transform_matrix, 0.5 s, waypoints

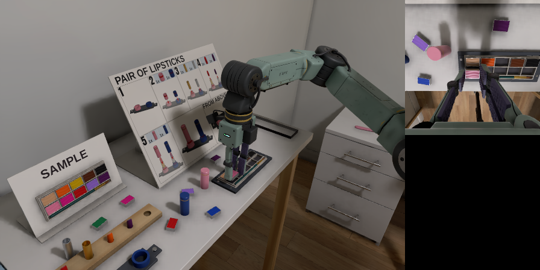R 607 206 44, 0 0 -100, 1 -100 0, 30. Base. Camera 273 775 529, 52 -68 -51, -78 -62 2
matrix: 1.000 0.008 0.001 0.607 0.008 -1.000 0.002 0.206 0.001 -0.002 -1.000 0.044; gripper: 0.030
base: 0.000 0.000 0.000

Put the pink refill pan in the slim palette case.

matrix: 1.000 0.001 0.001 0.607 0.001 -1.000 0.000 0.205 0.001 0.000 -1.000 0.035; gripper: 0.026
